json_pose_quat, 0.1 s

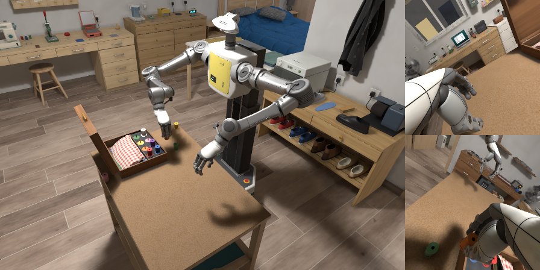R 560 112 147, 0 1 -100, 16 99 1, 22, tips 15 30 134, 25 68 136, 7 70 136, -11 63 131. L 564 498 193, 9 -6 -99, -99 -9 -9, 50, tips 13 -18 134, 25 -83 136, 7 -83 135, -11 -84 131. Base. Camera 1090 1250 1054, -46 -67 -59, -83 55 2
{"right": {"position": [0.560, 0.112, 0.147], "rotation": [0.000, -0.082, -0.997, -0.004], "gripper": 0.022, "thumb": [0.015, 0.030, 0.134], "index": [0.025, 0.068, 0.136], "middle": [0.007, 0.070, 0.136], "ring": [-0.011, 0.063, 0.131]}, "left": {"position": [0.564, 0.498, 0.193], "rotation": [0.008, -0.737, 0.673, -0.055], "gripper": 0.050, "thumb": [0.013, -0.018, 0.134], "index": [0.025, -0.083, 0.136], "middle": [0.007, -0.083, 0.135], "ring": [-0.011, -0.084, 0.131]}, "base": [0.000, 0.000, 0.000]}

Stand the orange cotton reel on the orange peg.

{"right": {"position": [0.596, 0.095, 0.152], "rotation": [-0.001, -0.083, -0.997, -0.003], "gripper": 0.007, "thumb": [0.016, 0.045, 0.130], "index": [0.024, 0.059, 0.133], "middle": [0.006, 0.065, 0.134]}, "left": {"index": [0.025, -0.083, 0.135], "middle": [0.007, -0.084, 0.136]}}
